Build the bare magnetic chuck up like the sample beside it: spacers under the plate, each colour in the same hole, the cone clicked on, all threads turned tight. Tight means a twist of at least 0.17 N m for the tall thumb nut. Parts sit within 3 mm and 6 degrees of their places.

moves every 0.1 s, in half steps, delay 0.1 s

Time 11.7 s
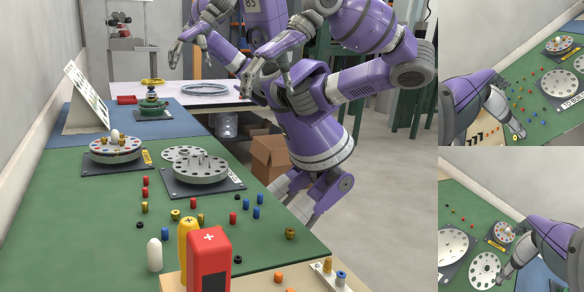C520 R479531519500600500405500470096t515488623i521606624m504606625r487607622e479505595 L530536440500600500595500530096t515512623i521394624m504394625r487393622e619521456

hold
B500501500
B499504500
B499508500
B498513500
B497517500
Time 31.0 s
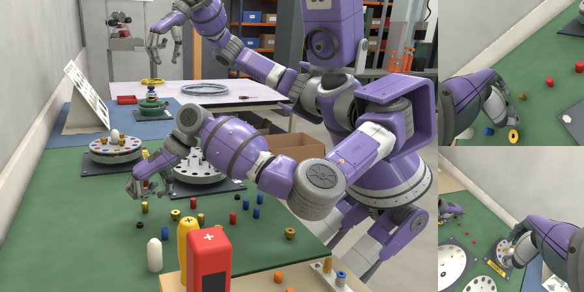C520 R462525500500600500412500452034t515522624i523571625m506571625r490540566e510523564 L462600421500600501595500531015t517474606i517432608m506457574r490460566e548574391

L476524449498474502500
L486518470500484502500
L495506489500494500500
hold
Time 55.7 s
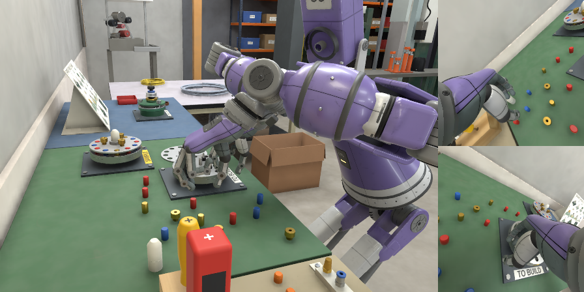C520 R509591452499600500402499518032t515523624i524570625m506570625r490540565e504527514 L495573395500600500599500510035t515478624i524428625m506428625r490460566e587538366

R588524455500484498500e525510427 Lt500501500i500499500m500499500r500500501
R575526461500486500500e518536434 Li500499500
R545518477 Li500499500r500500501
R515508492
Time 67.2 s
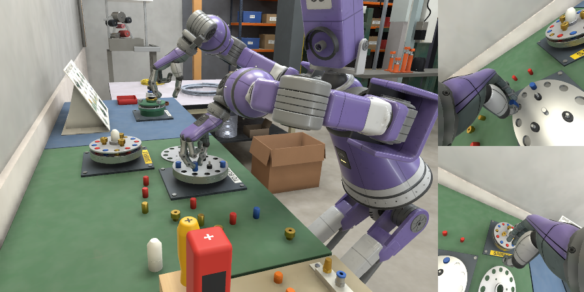C520 R462550500500600500400500500033t515523624i523571625m507571625r490540566e512522569 L486589458500600500589500546008t515467624i524444626m506444626r490457556e539534401

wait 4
L498506500
L496510500
L498516502
L500516502
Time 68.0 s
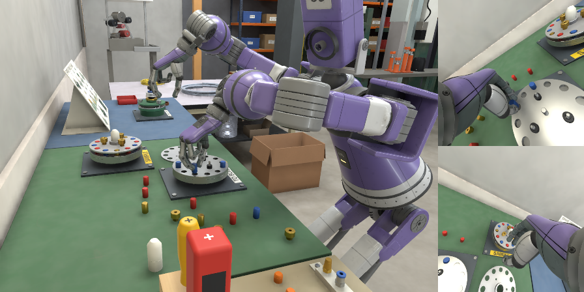C520 R462550500500600500400500500033t515523624i523571625m507571625r490540566e512522569 L485591458500600500589500546008t515467624i524444626m506444626r490457556e539535401

L500516500
L500514500
L500510500
L500504500
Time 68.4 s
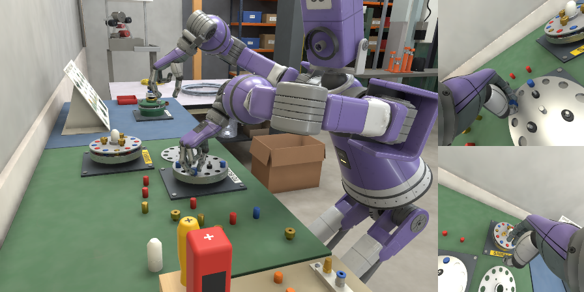C520 R462550500500600500400500500033t515523624i523571625m507571625r490540566e512522569 L485594459500600500589500546008t515467624i524444626m506444626r490457556e538537401

hold
hold
Lt501496499i500502499m500502499
L500502500500502500500t501500500i500500501m500501500
L500500500t500501500i500499500m500499500
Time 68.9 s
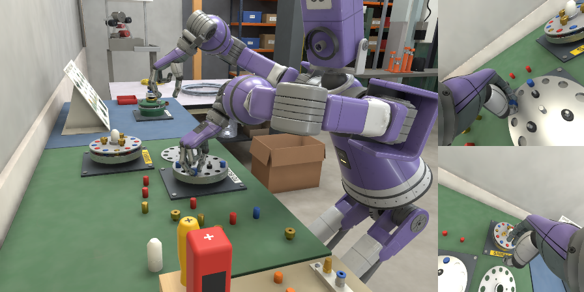C520 R462550500500600500400500500033t515523624i523571625m507571625r490540566e512522569 L485594459500600500589500546008t515467624i524444626m506444626r490457556e538537401

L500496500t500501500i500498500m500498500
L500480500t500502500i500498499m500497500e504482500
L499466494t500503500i500497500m500497500
L500474468t500508500i500489500m500490500r500501503
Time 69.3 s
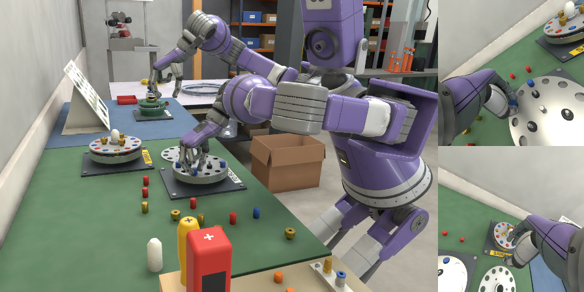C520 R462550500500600500400500500033t515523624i523571625m507571625r490540566e512522569 L485593459500600500589500545012t515469624i524442626m506442626r490457556e539536401

L503492440t500508500i500488500m500488500r500502506
L504512420t500505500r500503507
L505524414500498498500t500501500r500501505e546514441
L504534422r500501504
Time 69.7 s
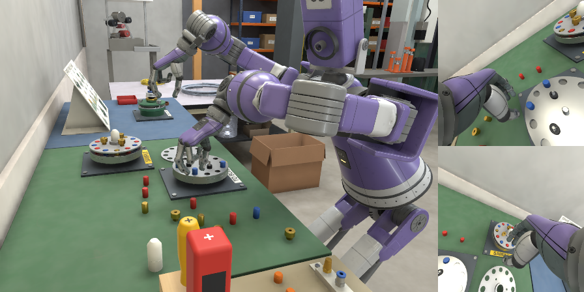C520 R462550500500600500400500500033t515523624i523571625m507571625r490540566e512522569 L486589450499600500589500545030t515477624i524431626m506432626r490459560e545536392

L502534434
L501524460r500500502
hold
hold
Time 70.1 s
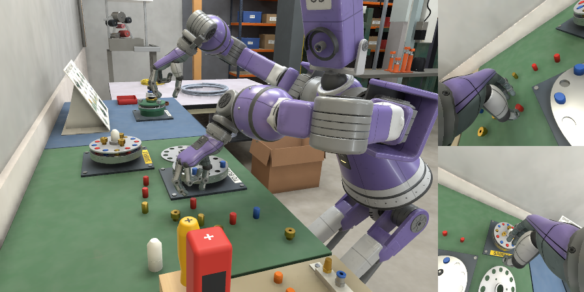C520 R462550500500600500400500500033t515523624i523571625m507571625r490540566e512523569 L487597434500600500589499546033t515477624i524429626m506429626r490460566e553539384

hold
hold
hold
L500516502t500495500i500507500m501506500
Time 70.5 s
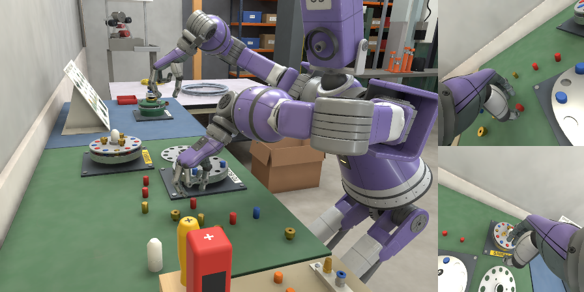C520 R462550500500600500400500500033t515523624i523571625m507571625r490540566e512523569 L487597434500600500589500546033t515477624i524429626m506429626r490460566e553540383

L502532502
L502534502t500495500i500507500m500506500
L500526500t500495500i500507499m500506499
L500518500t500496500i500507500m500506500
